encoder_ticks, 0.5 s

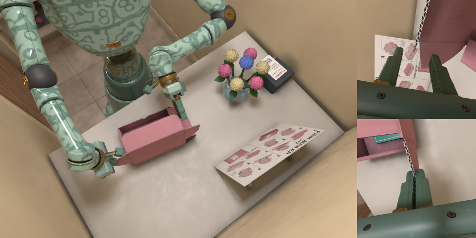R joints 66 2 -35 36 83 -113 -41, 595 -109 198, -5 24 -97, 99 13 -2, 2. L joints 51 39 -74 118 32 -102 24, 519 170 252, 84 11 -53, -52 -8 -85, 40. Torso joints 461. Base. Camera 854 64 1148, -34 9 -94, 30 96 -1
2802,2070,1646,2460,2996,763,1581,2,2634,2493,1207,3392,2407,893,2318,40,461,0,0,2048

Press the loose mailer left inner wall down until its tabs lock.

2803,2068,1645,2456,2996,763,1580,0,2721,2496,1305,3314,2807,834,2206,40,461,0,0,2048
